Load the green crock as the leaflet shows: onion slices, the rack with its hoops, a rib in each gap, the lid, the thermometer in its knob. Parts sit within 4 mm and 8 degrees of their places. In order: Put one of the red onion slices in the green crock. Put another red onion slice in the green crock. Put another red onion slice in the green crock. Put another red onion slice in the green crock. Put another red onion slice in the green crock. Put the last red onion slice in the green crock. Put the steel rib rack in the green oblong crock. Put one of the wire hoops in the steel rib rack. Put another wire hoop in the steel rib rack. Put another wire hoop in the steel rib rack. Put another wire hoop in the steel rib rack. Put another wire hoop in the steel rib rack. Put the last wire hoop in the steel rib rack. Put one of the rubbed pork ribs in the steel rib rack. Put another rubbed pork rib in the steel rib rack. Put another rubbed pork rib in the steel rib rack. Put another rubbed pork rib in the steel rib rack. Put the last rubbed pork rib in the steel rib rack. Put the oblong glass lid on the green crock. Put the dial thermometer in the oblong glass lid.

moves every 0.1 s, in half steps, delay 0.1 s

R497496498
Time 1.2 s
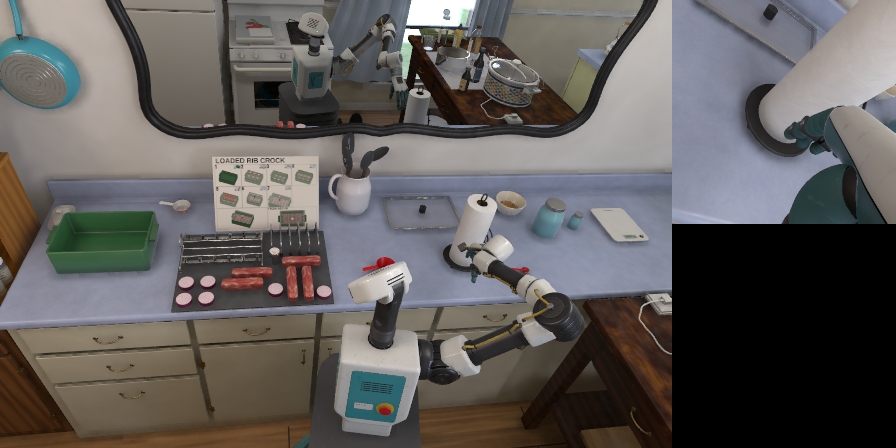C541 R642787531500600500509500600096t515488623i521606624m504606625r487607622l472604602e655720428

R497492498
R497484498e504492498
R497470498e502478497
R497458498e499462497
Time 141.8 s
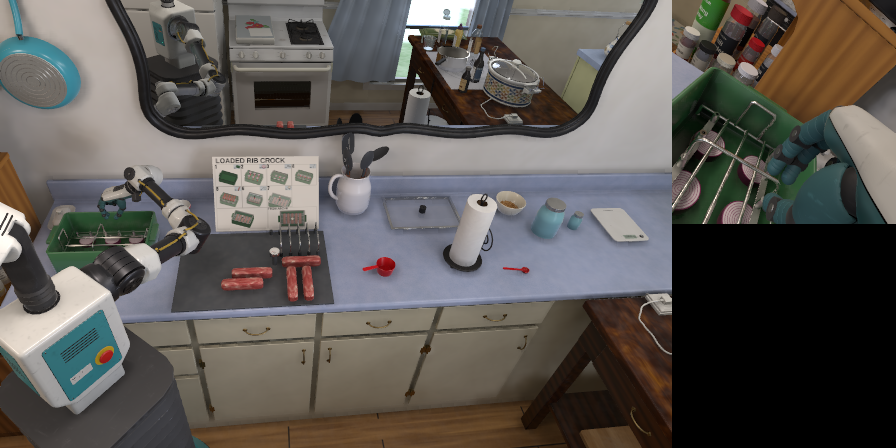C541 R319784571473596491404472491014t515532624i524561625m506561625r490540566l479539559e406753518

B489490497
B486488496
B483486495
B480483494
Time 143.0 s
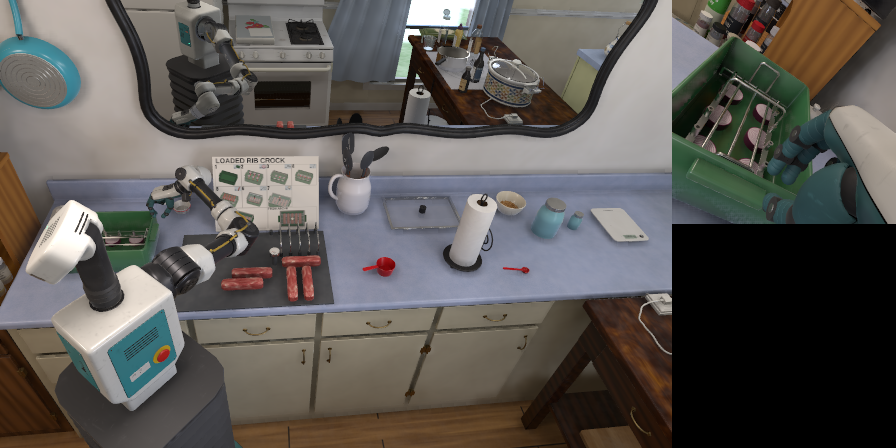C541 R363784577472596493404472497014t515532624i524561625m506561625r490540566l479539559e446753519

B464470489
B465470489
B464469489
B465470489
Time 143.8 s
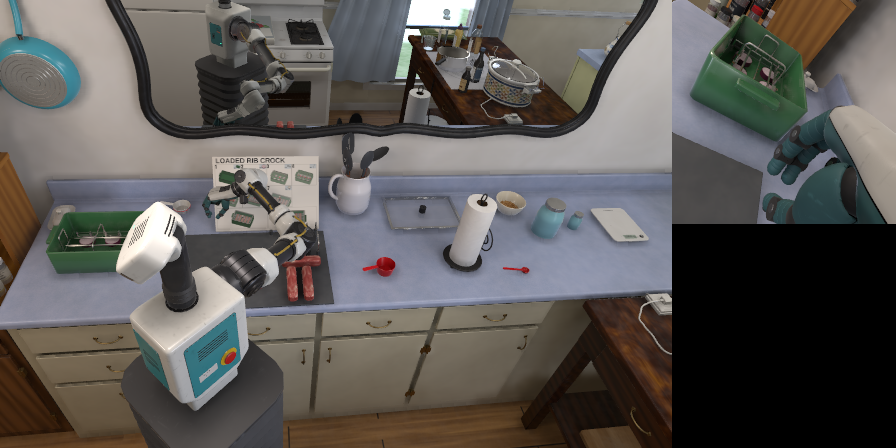C541 R412785580472596495404472502014t515532624i524561625m506561625r490540566l479539559e491753518

B470475491
B472477492
B474478492
B477480493
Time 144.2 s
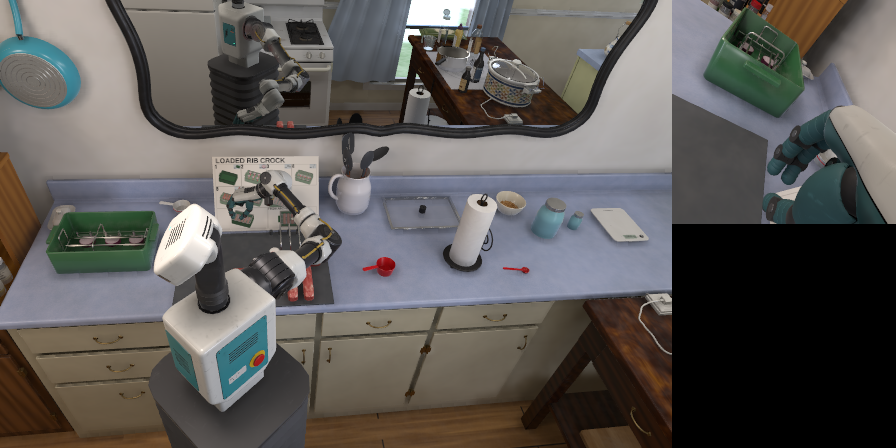C541 R433784580472596495404472505014t515532624i524561625m506561625r490540566l479539559e511753516

B480482494
B482485495
R497498498501500498500 B485488495
B488490496
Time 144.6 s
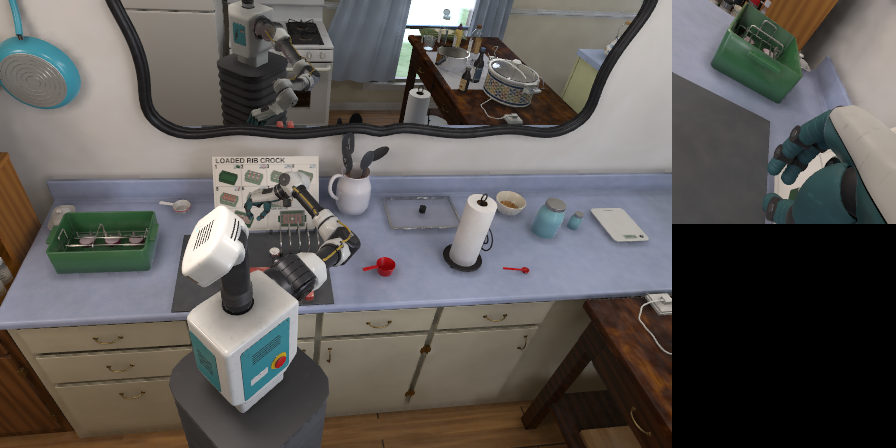C541 R448784580471596496404472507014t515532624i524561625m506561625r490540566l479539559e524753515

R497496498 B492493497
B495495499
hold
hold
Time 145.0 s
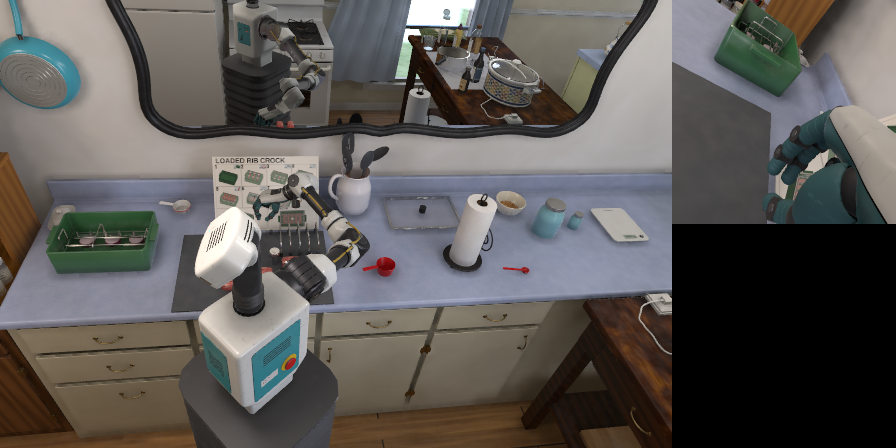C541 R455784580472596497404472507014t515532624i524561625m506561625r490540566l479539559e531753514

hold
hold
hold
hold
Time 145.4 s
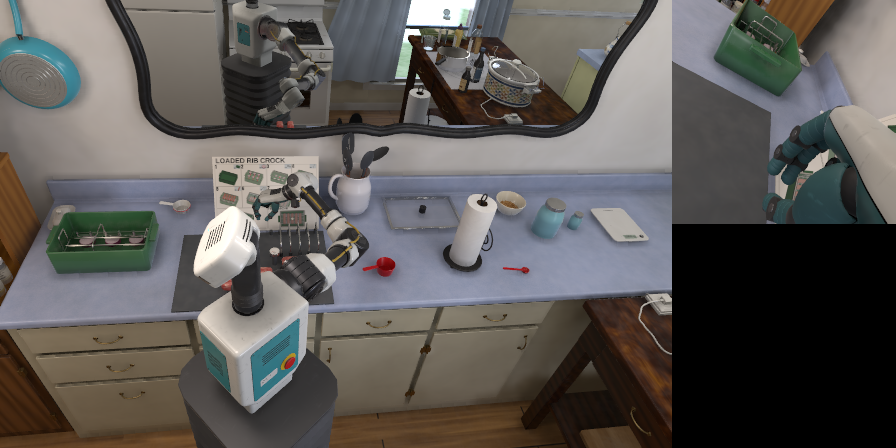C541 R454784580472596496404472508014t515532624i524561625m506561625r490540566l479539559e531753514

R519498501502494501500t500502500i500499500m500498499
R537504506503488502500t500504499i499498499m500497499r500501498l500500498
R558516511507480505500t500501500i500499500m500499500r500501500l501500500
R567530512507476505500t500499501i500501501m500501501r500500501l500500501
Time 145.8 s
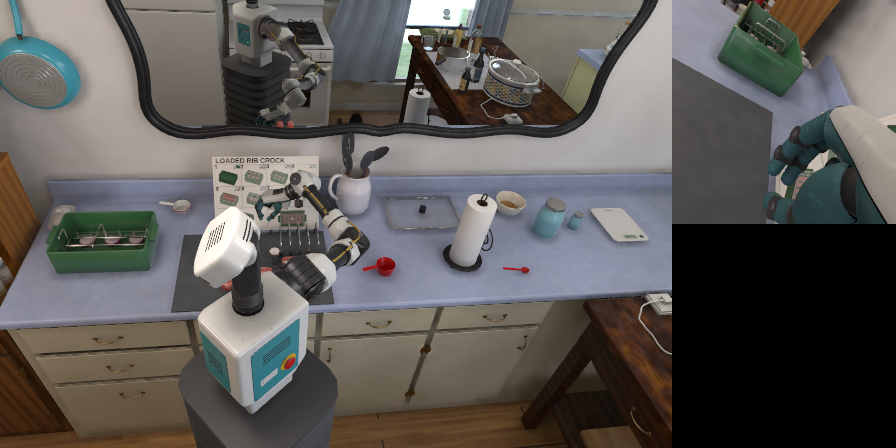C541 R459785581471596496404471502010t515535624i523560625m506559625r490540565l479539558e532751514

R561546510506478502500i500501501
R544560506504484501500m500501500
R524560500
R508546498502496501500
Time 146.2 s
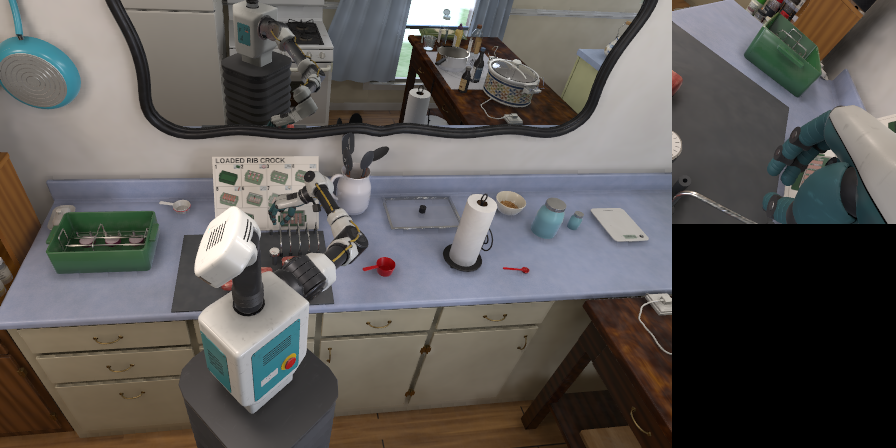C541 R469794584470595496405469489013t515533625i523561626m506561626r490540566l479539560e529752515

R502524497
hold
hold
hold
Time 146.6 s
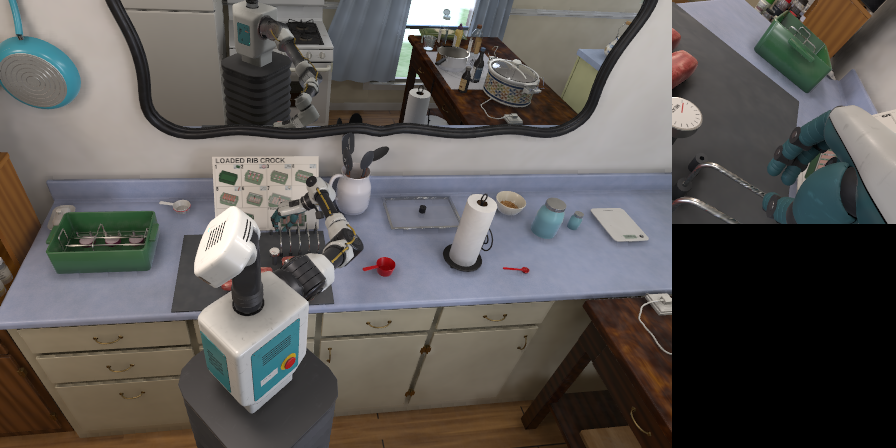C541 R471801584469595496406469487013t515533625i523561626m506561625r490540566l479539560e526755515

hold
hold
R498494496
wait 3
R499506494500502500500
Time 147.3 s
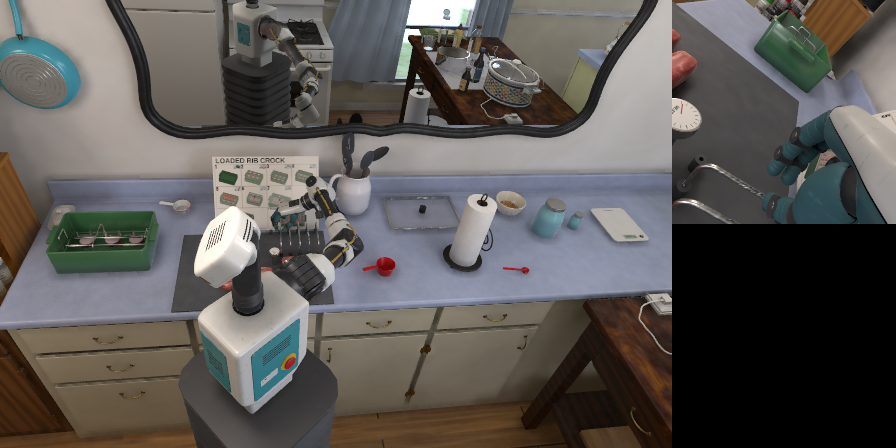C541 R470800584469595496406469487013t515533625i523561626m506561625r490540566l479539560e526755515

R497516493
R497522493501502498500
R499520494
R501512496
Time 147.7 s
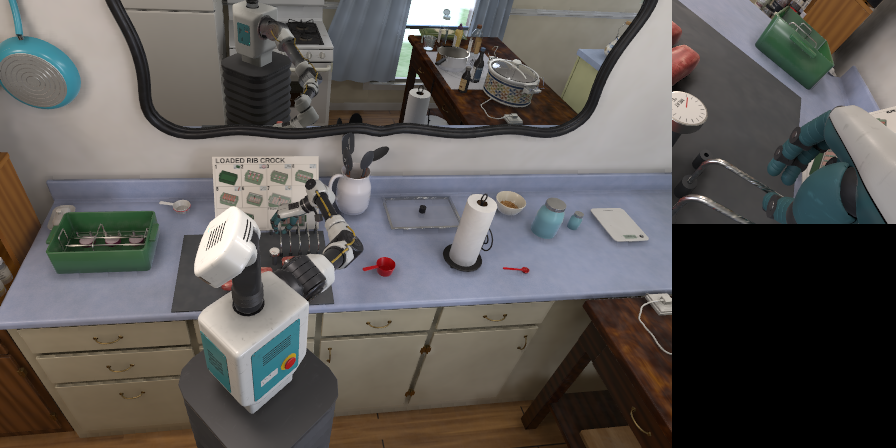C541 R470804584469595497406469488013t515533625i523561626m506561625r490540566l479539560e526756514

hold
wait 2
Rt500506500i500494500m500495500
hold
Rt500506500i500493500m500495500
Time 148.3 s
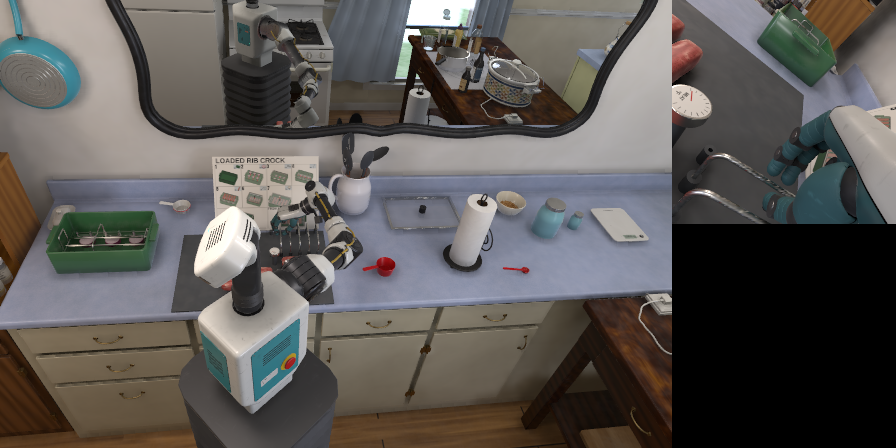C541 R470805584470595497405470488011t515534625i523560626m506560625r490540566l479539560e526757514

Rt500506500i500494500m500495500
Rt500501499i500498499m500495500
Rt500506498i499496498m500498499r500500499l500500499
Rt500509497i499495498r500500497l500500497
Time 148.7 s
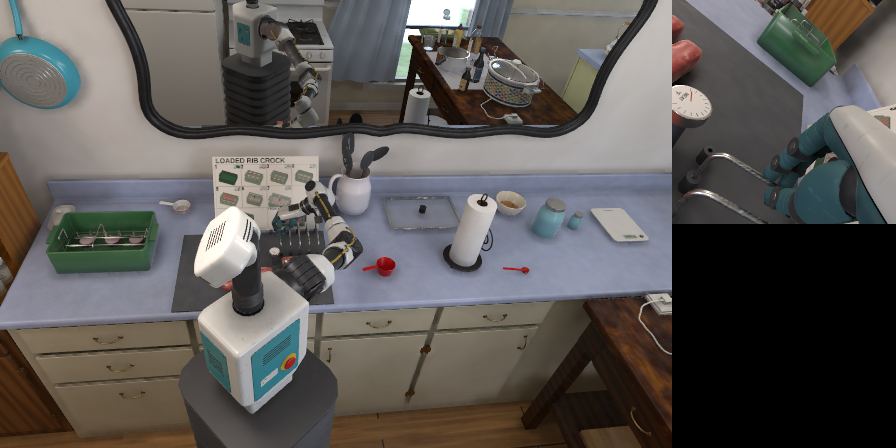C541 R470805584470595497405469488002t515538626i524555627m507555626r490540566l479539560e526757514

Ri500498498l501500497
Rt501509497r500500497
R498494496r500500497l501501498
R498480496
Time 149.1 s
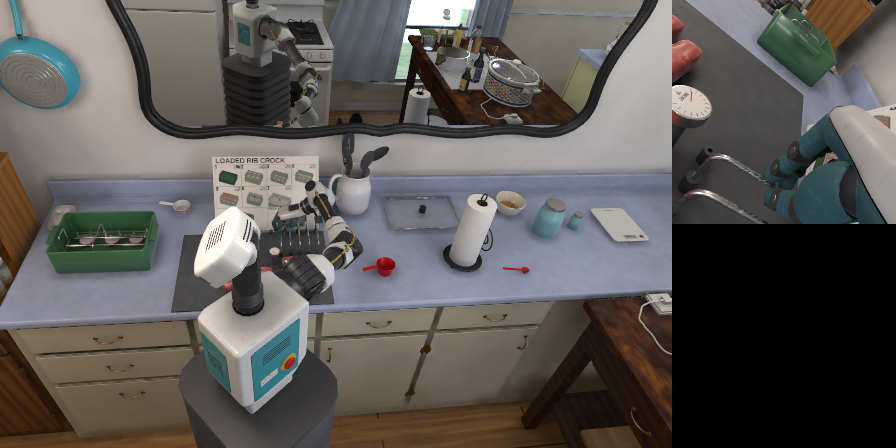C541 R470805584470595497405469488001t515537625i524552626m507554625r490540563l479539557e526757514

R499462497500500500500
R499446497r500501498l500500498
R498436496
R498414496
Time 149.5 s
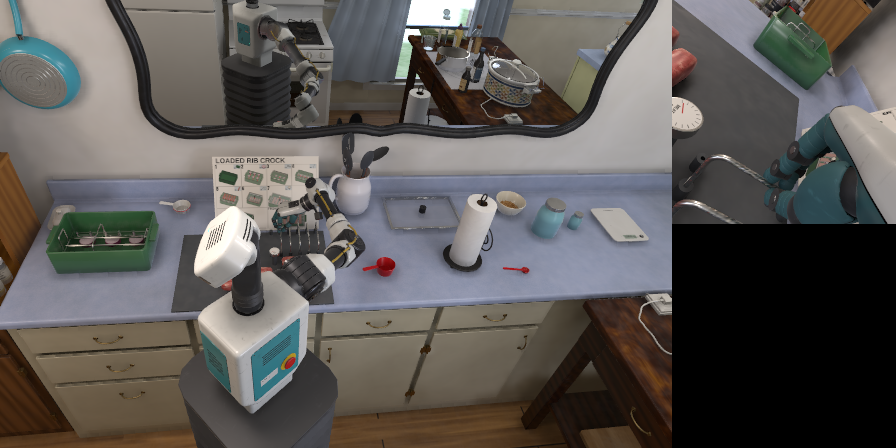C541 R470800584470595497405470489001t515537625i524552626m507554625r490540561l479540555e528754514

R492394497500502500500t502509498i500500499m499497498
R466392496500512500500
R439410494499522502500
R425442492499526502500
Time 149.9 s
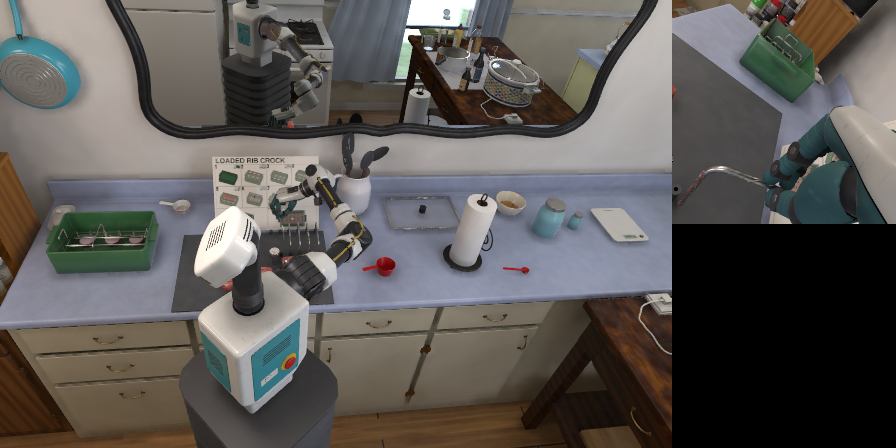C541 R468782584470595498405470491001t514537625i524551626m506555625r490541560l479540554e533747516

R433470495500522500500
R459490496502514501500
R482496497
hold
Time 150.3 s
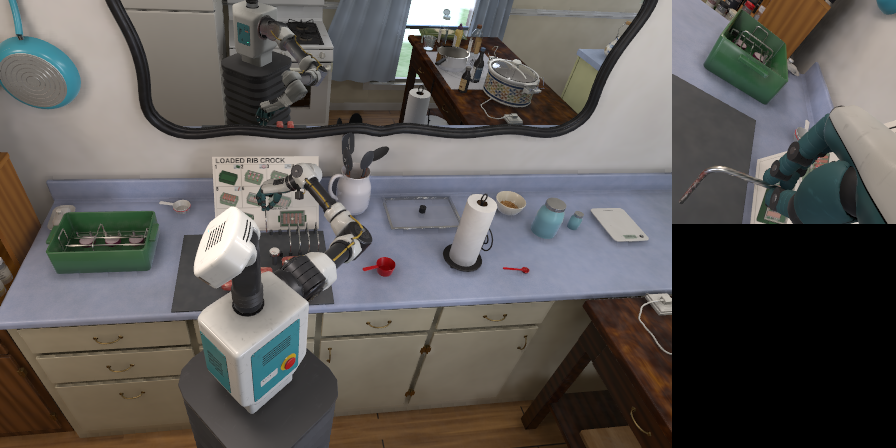C541 R456774583470595502405470505001t514537625i524551626m506555625r490541560l479540554e532748515

hold
R499496497500500500500t503509497i500500499
R499496497
hold
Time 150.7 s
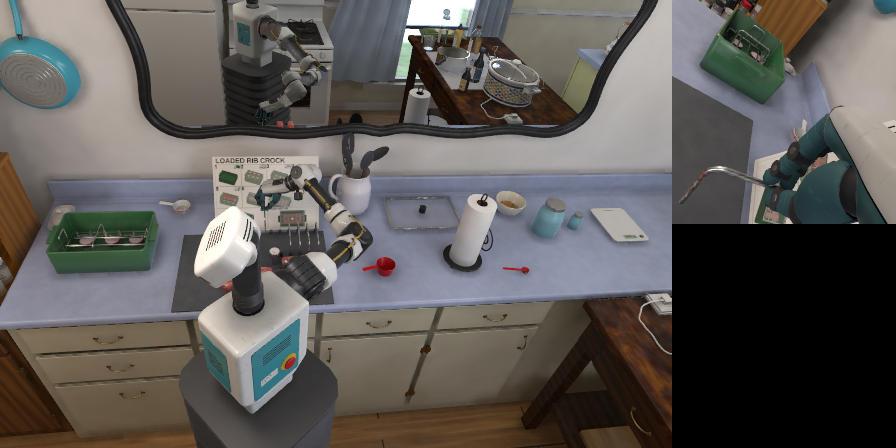C541 R455775583469595502405469506001t514537625i524551626m506555625r490541560l479540554e533748515

hold
hold
R499498497
hold
R499498497
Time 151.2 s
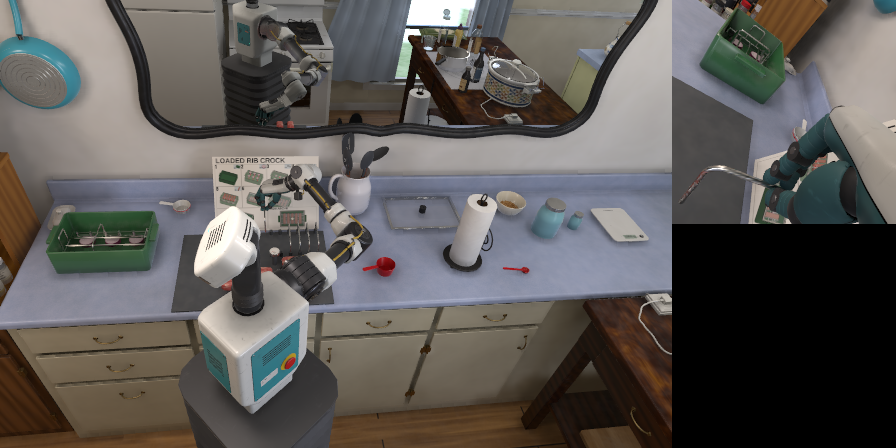C541 R455775583469595502405469506001t514537625i524551626m506555625r490541560l479540554e533748515

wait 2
B501501501
B505504503
B512508506
B518513509
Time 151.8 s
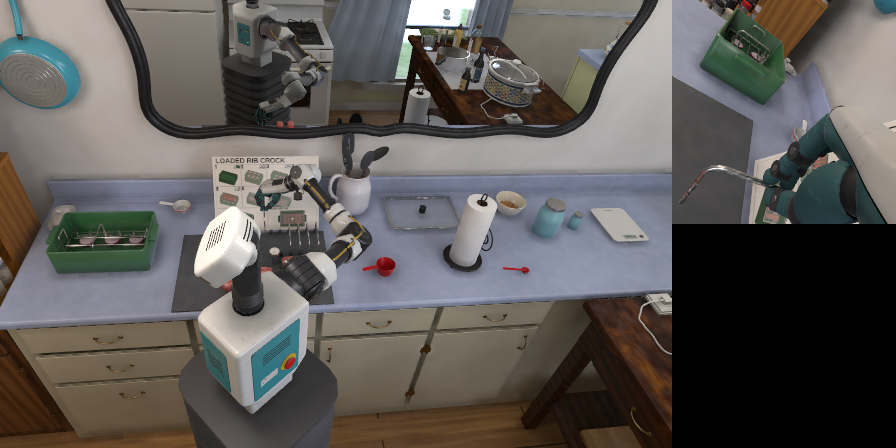C541 R455775583469595502405469505001t514537625i524551626m506555625r490541560l479540554e531748515

B524517513
B529521517
B534525519
B538529521
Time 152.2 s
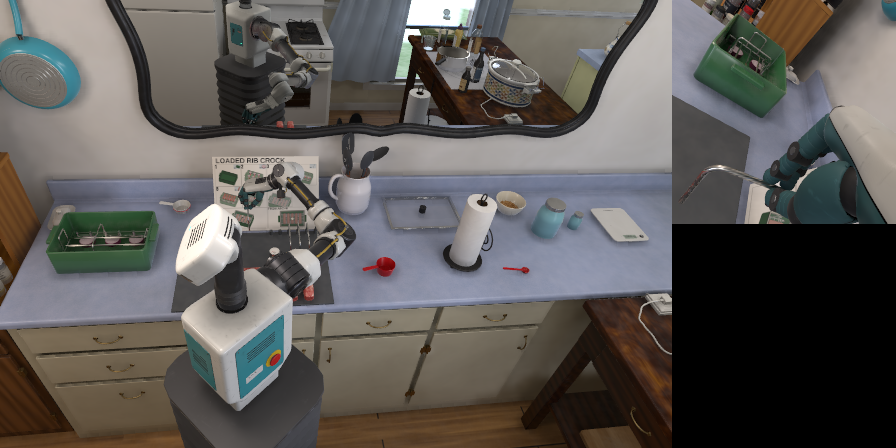C541 R437775584469595501405469502001t515537625i524551626m506555625r490541560l479540554e516748519

B542532523
B545534526
B548535527
B550537528
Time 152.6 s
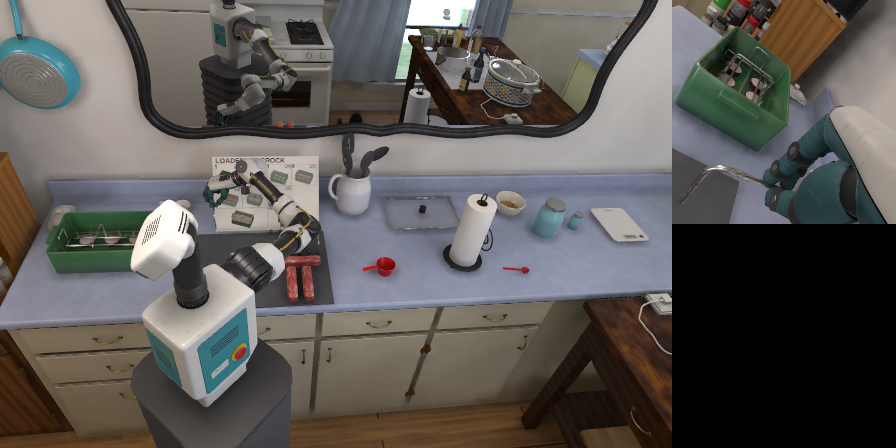C541 R404775584469595499405469496001t515537625i524551626m506555625r490541560l479540554e488748524

B551538528
B551538528
B550537528
B548536527
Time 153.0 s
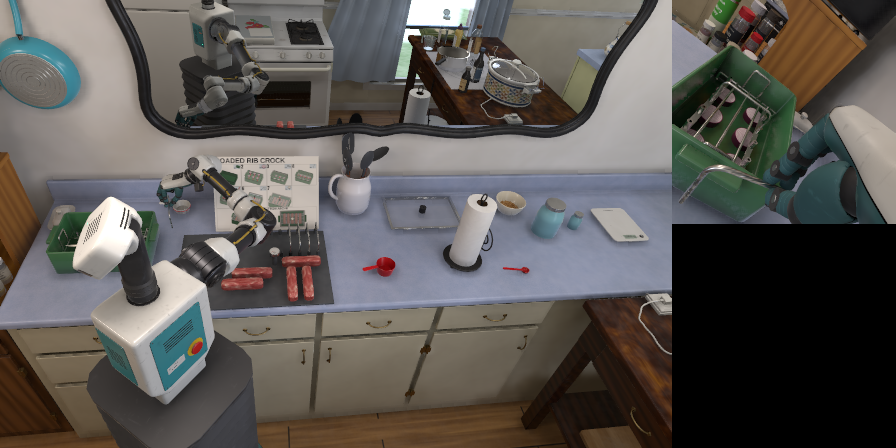C541 R363775581470595496406469488001t515537625i524551626m506555625r490541560l479540554e452748528

B547536527
B544533525
B541530523
B537527520
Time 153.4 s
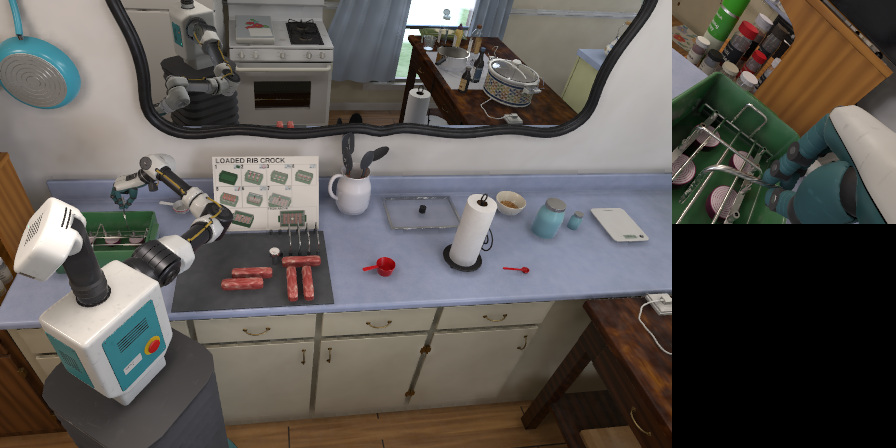C541 R322775574470595494407469480001t515537625i524551626m506555625r490541560l479540554e411748529

B532524518
B526520515
B521516512
B515511508
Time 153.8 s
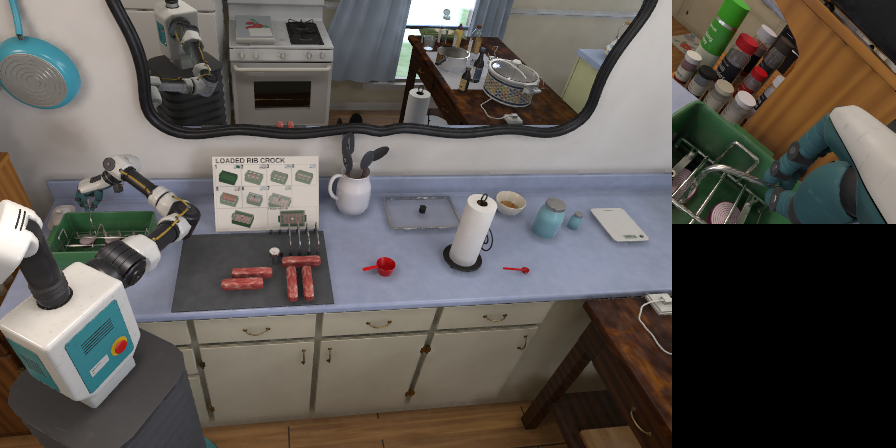C541 R300775569470595492408469476001t515537625i524551626m506555625r490541560l479540554e395747528

B510506505
hold
hold
hold
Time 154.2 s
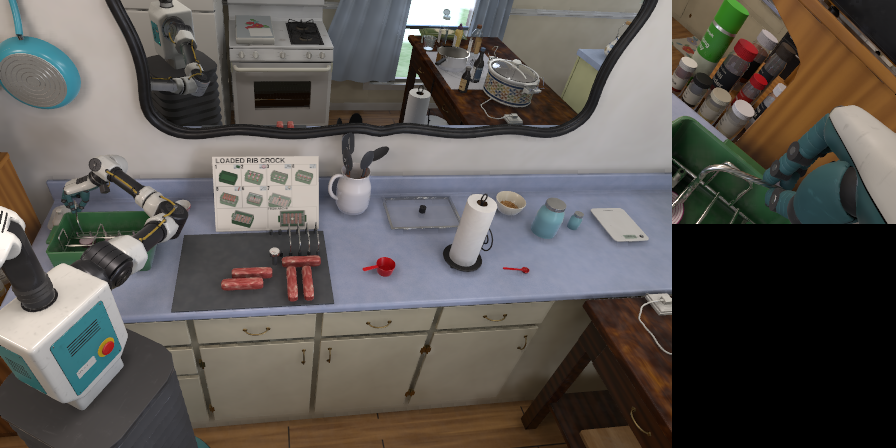C541 R292775567471595492408469474001t515537625i524552626m506555625r490541560l479540554e388747528

hold
hold
hold
hold
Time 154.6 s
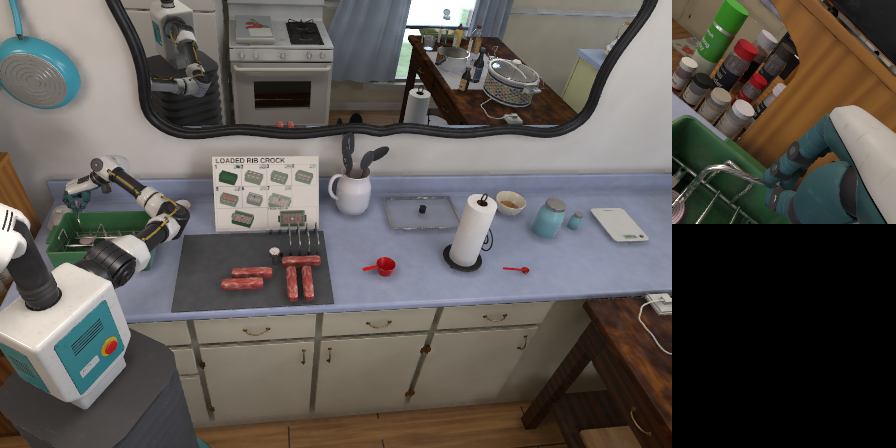C541 R292775567470595492409469474001t515537625i524552626m506555625r490541560l479540554e388748528

hold
hold
Rt503509498i499499499m500498500
hold
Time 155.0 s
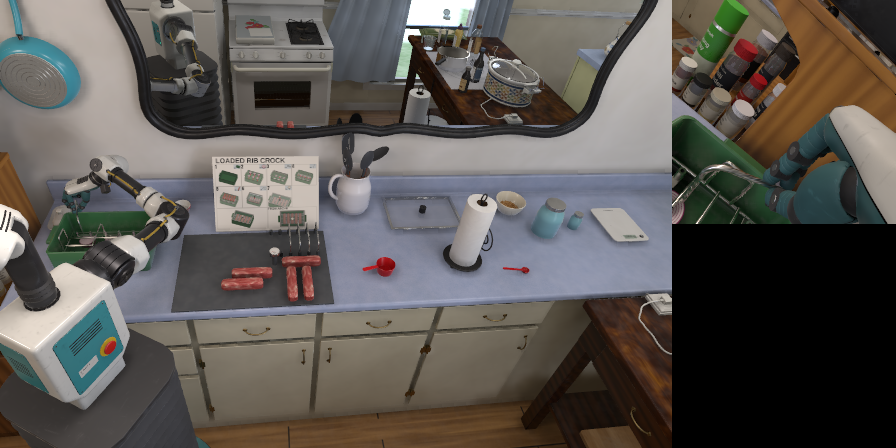C541 R292775567470595492408469474001t515537625i524552626m506555625r490541560l479540554e388748528

R495496494500502500500
R479496485500508500500
R460500477500516500500
R440508468500522500500
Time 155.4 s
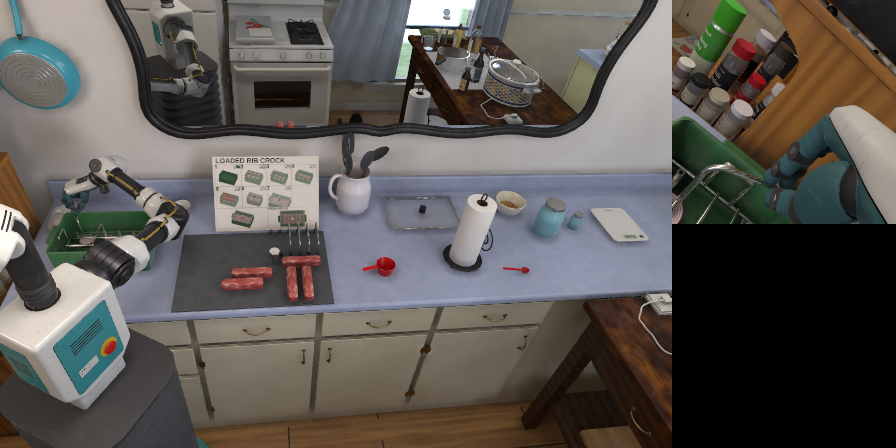C541 R291775566470595492408469476001t515537625i523552626m506556626r490541560l479540554e387749528

R435522467500524500500
R452548474502518501500
R477566487502510501500
R496564495
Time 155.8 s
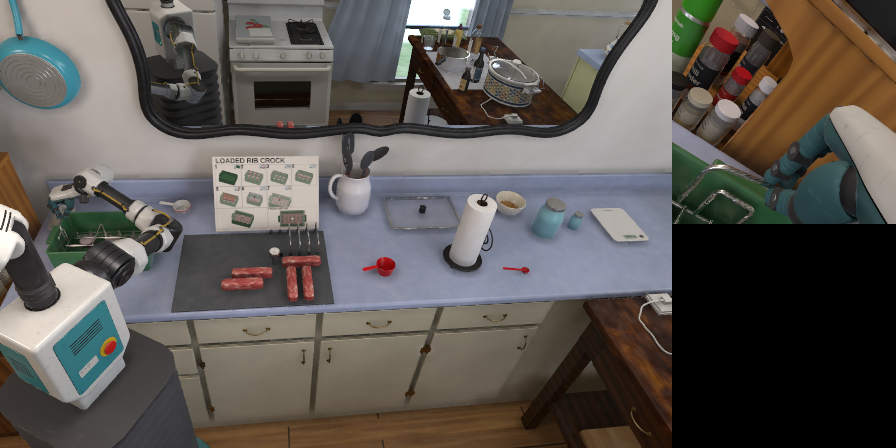C541 R279782561469595497405469490001t515537625i523552626m506556626r490541560l479540554e381762522

R501544498
R502524497
hold
hold
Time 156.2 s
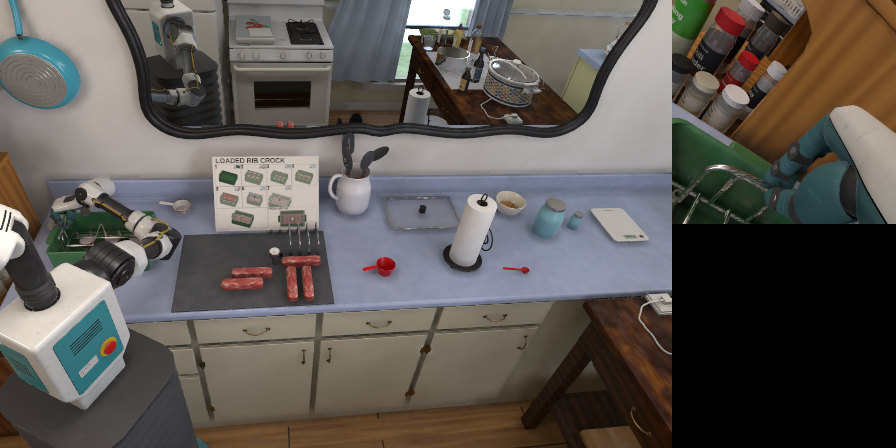C541 R279790561469595497405469491001t515537625i523552626m506556626r490541560l479540554e381765520

hold
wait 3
R499494497
Ri500500499m500497498
hold
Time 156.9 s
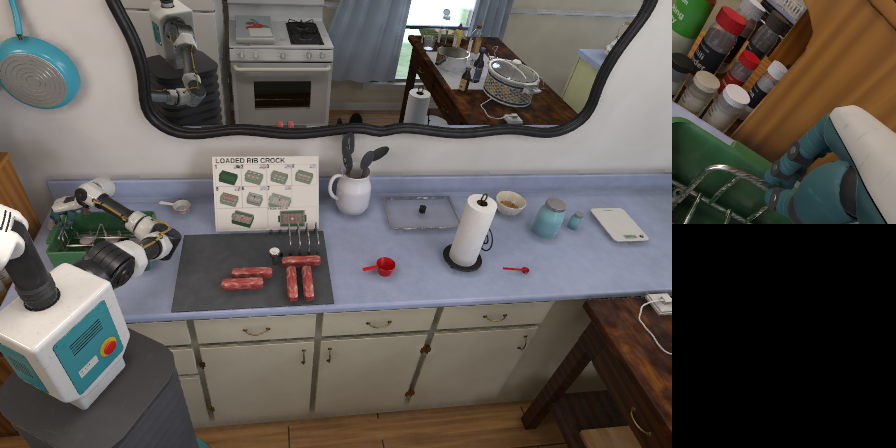C541 R279790561469595497405469490001t515537625i523552626m506556626r490541560l479540554e381765520

R499496497
hold
hold
R499496497498506499500
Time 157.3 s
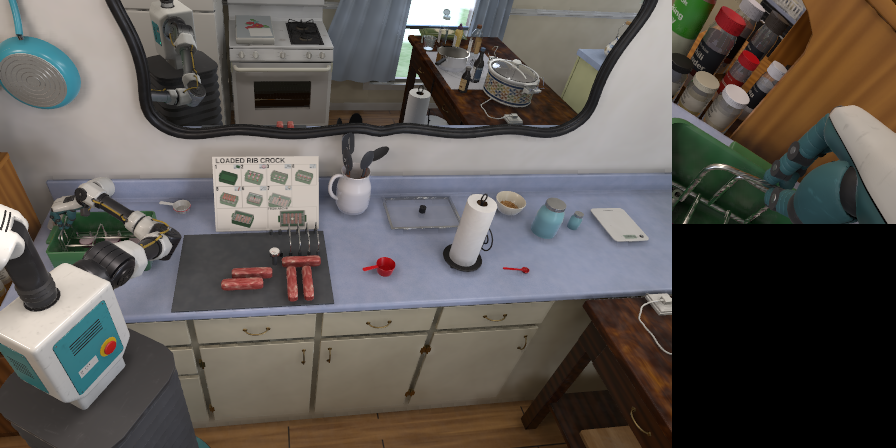C541 R279790561469595497405469490001t515537625i523552626m506555625r490541560l479540554e380765520

R498496496498512499500
R496496495498516499500
R497494493498518499500
R499494494498518499500
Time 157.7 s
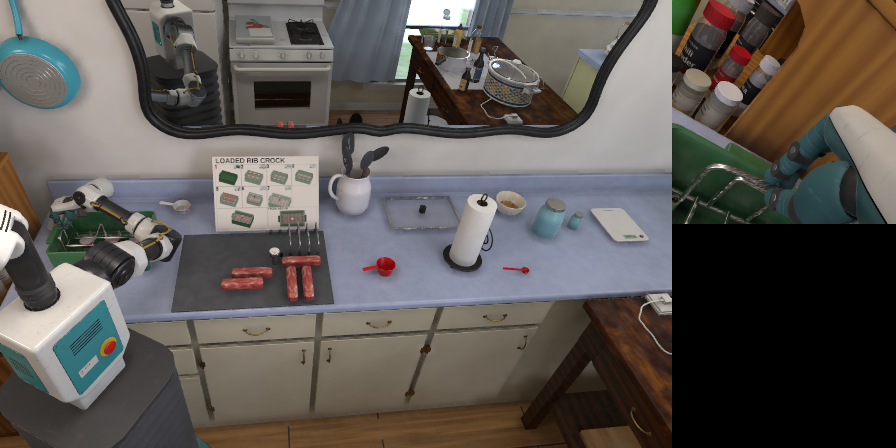C541 R279790561470595498405470498001t515537625i523552626m506555625r490541560l479540554e381765520

R498496496498514499500
R498496496500508500500
hold
hold
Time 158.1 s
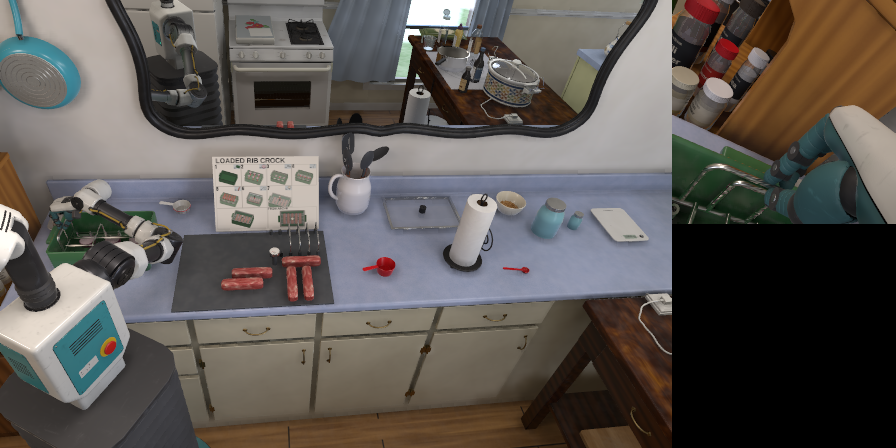C541 R278790560470595500405470507001t515537625i523552626m506555625r490541560l479540554e382767519

R501496498500500500500
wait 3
R506506499
R510514500
R507520497
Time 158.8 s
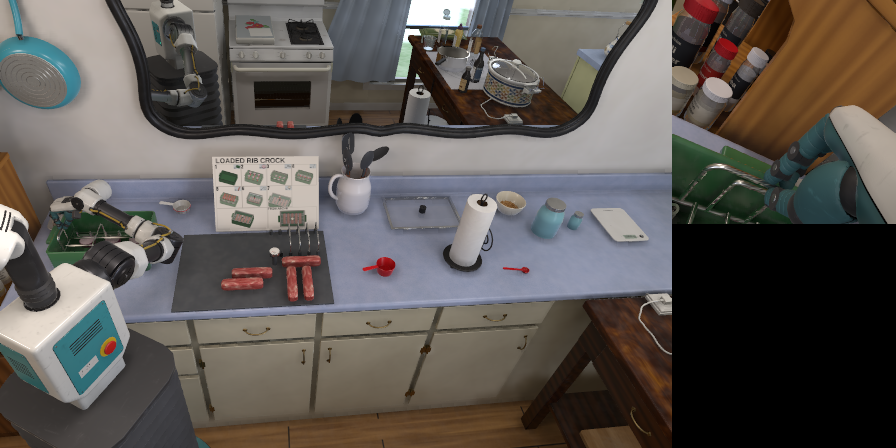C541 R278790561470595500405470507001t515537625i523552626m506555625r490541560l479540554e382767519

R498516496
R492516494
R491514496
R492508497500500500500
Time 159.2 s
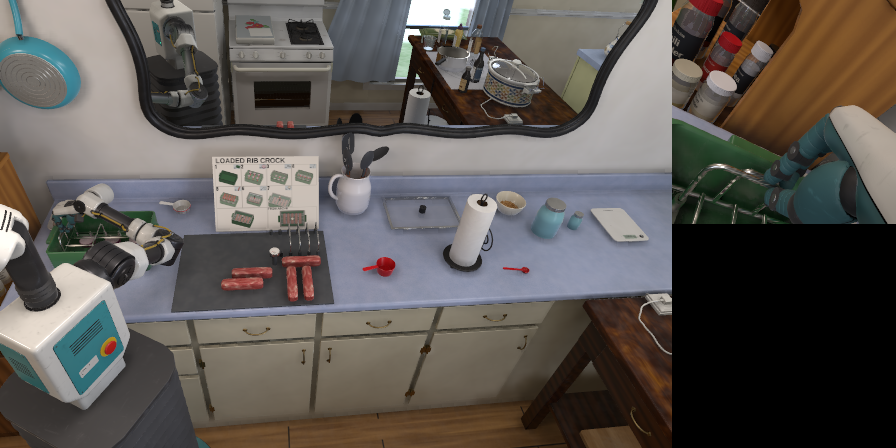C541 R279794561470595500405470507001t515537625i523552626m506555625r490541560l479540554e382768517

R497500498
hold
hold
R504498498
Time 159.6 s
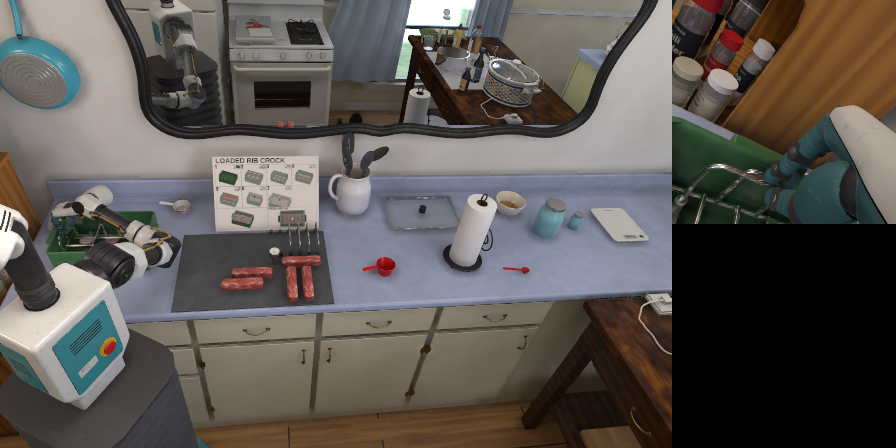C541 R278796561470595500405470507001t515537625i523552626m506555625r490541560l479540554e381770517

R508500498
R508502498
R508502498
hold
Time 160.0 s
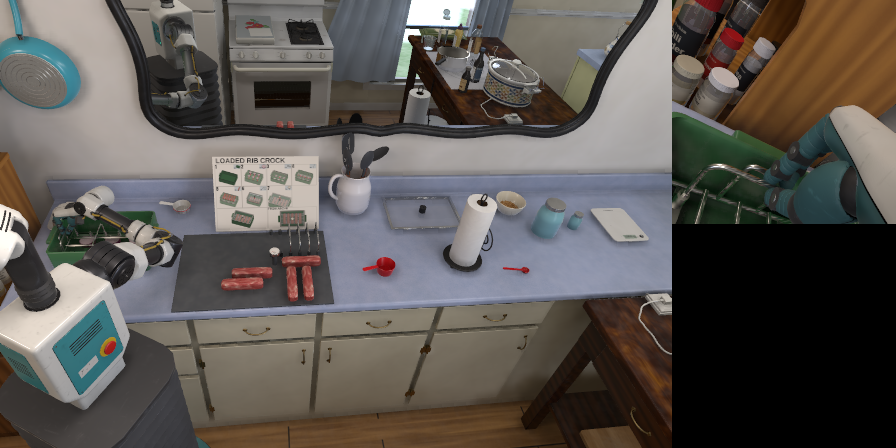C541 R279796561470595500405470507001t515537625i523552626m506555625r490541560l479540554e382769517

hold
R501496496
hold
hold
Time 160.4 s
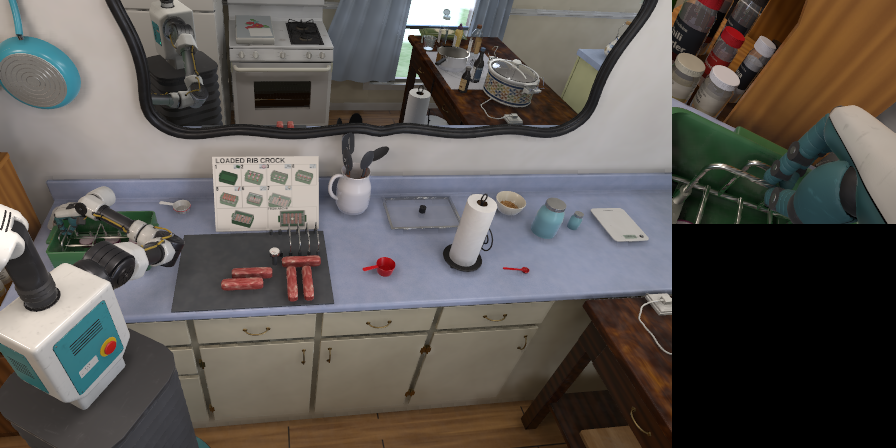C541 R280797561470595500405470507001t515537625i523552626m506555625r490541560l479540554e383769517

Rt501505499m500499500
Rt500501500m500499500
Rt500498500i500503501m500502500
Rt500496500i501508502m500505500
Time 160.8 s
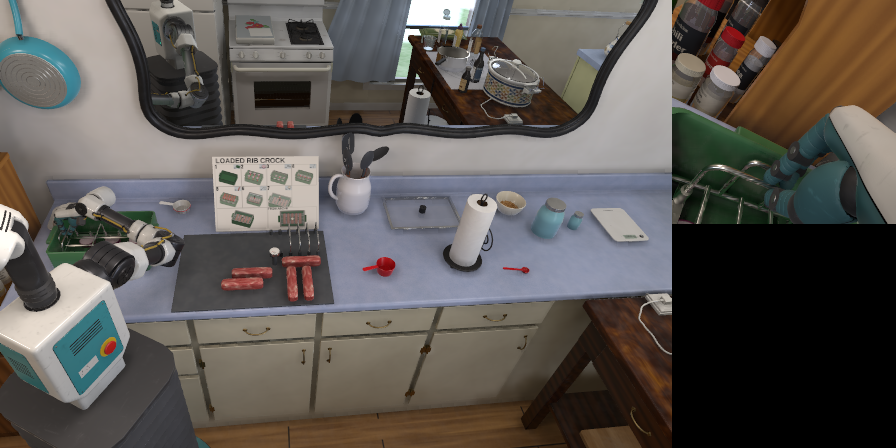C541 R280797561470595500405470507002t514536626i523551626m506555625r490541560l479540554e383769517

Rt501496499i500510501m500507500r500500502l500500502
Rt501498499i500507499m500502500r500500503l500500503
Rt500500499r500500503l500500503
Rt500502500i501504499r499500503
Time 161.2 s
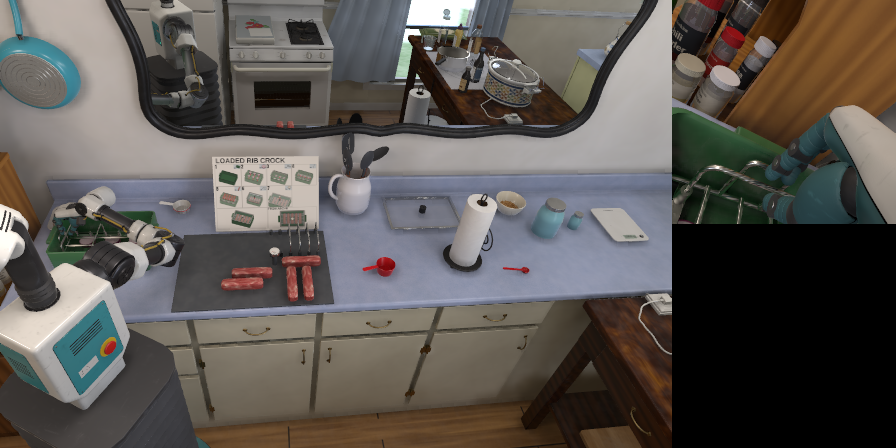C541 R280797561470595500405470507012t515532625i523558628m506561625r491541561l479540555e383769517

Ri501500499l500500502
Rt500501500r500500502
R499490497r500500502
R499476497l500499501
